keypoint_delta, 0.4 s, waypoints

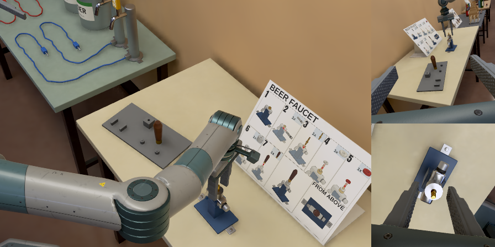R 97 1077 751, 0 100 0, -59 0 -81, 49. L -576 880 1246, 87 16 -46, -48 9 -87, 128. Base. Camera 1209, 0 73 68, 100 0 0

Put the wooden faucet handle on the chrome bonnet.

R486454519483500509518500490 L500500500499500500499500500
